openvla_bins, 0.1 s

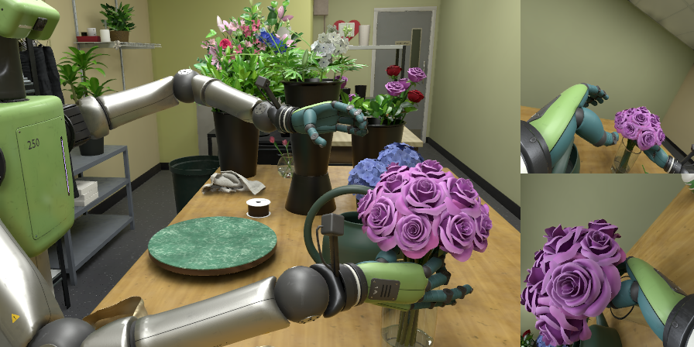R 244 120 696, 50 -28 82, 86 25 -44, 38, tips 12 25 127, 26 82 128, 3 74 123, -16 134 108, -35 118 92. L 158 -84 887, 27 55 -79, -90 45 1, 73, tips 11 -8 124, 22 -95 125, 4 -95 126, -12 -97 122, -28 -97 106. Camera 512, -2 -97 -26

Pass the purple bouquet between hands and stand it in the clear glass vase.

128 128 128 128 128 128 62 124 109 132 129 136 128 127 139 130 128 128 128 128 128 128 128 128 128 128 128 128 192 128 128 128 128 128 128 128 128 128 128 128 128 128 128 128
